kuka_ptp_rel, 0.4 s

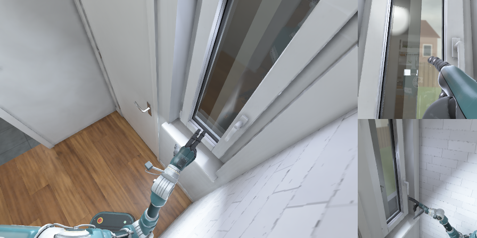R joints 5 29 46 126 -155 49 -146, 474 -512 1361, 91 -13 -40, 25 -60 76, 96, tips 15 -12 123, 27 143 97, 4 153 102, -10 36 101, -20 39 94. Torso joints 882. Camera 155 -440 2050, 53 -4 -85, 6 -99 9

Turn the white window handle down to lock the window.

END
